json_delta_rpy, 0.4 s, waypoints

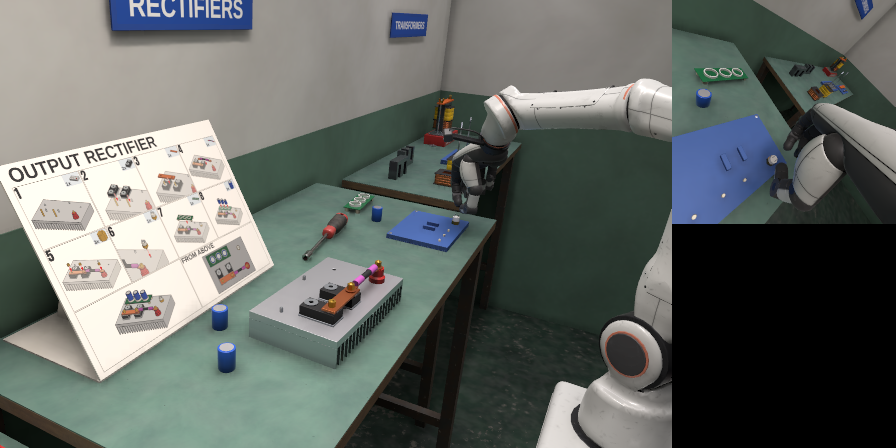R 477 -310 45, 0 0 -100, 54 -84 0, 13, tips 24 42 155, 24 92 157, 8 61 105, -14 57 93, -30 56 84. Base. Camera 155 950 476, 43 -83 -36, -87 -48 6

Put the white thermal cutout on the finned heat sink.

{"arm": {"position": {"x": 7.2, "y": 5.4, "z": -14.3}, "rotation": {"roll": 0.0, "pitch": 0.0, "yaw": -1.8}, "thumb": {"thumb_x": 0.1, "thumb_y": -0.2, "thumb_z": 0.0}, "index": {"index_x": -0.2, "index_y": -0.4, "index_z": -0.1}, "middle": {"middle_x": -0.2, "middle_y": 0.0, "middle_z": 0.2}, "ring": {"ring_x": 0.0, "ring_y": 0.3, "ring_z": -0.7}, "little": {"little_x": -0.5, "little_y": 0.1, "little_z": -0.3}}, "base": {"forward": 0.0, "left": 0.1, "turn_left": 0.0}}
